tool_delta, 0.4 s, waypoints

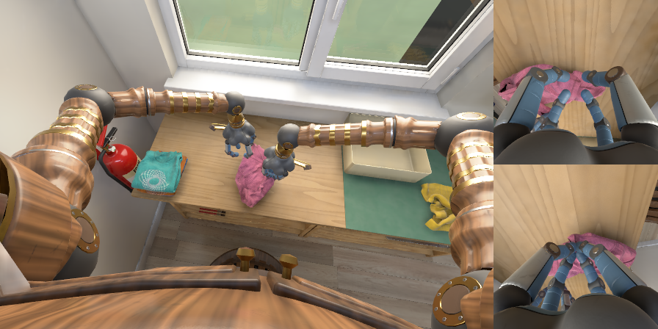R 115 869 419, -9 100 2, -91 -7 -41, 1, tips 0 -9 179, 9 0 181, 1 12 180, -12 3 181. L -22 861 531, 9 99 -7, -58 11 81, 40, tips 0 30 179, 30 0 179, 0 -29 179, -29 0 179. Base. Camera 1781, 0 88 47, 100 0 0

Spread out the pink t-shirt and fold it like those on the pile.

R511487496498500507499t500528481i459500466m499460470r542498467 L492493507499500500501t500499500i500500500m500499500r500500500 B500500500
